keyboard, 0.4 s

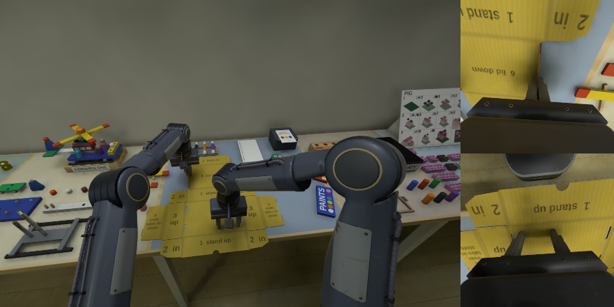R -6 598 369, 0 100 0, -99 0 -12, 54. L -181 584 608, 2 99 12, -99 4 -11, 2. Base. Camera 613, 0 62 79, 100 0 0

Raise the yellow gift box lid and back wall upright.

L> d2 r40 s16 i16 j2 x2
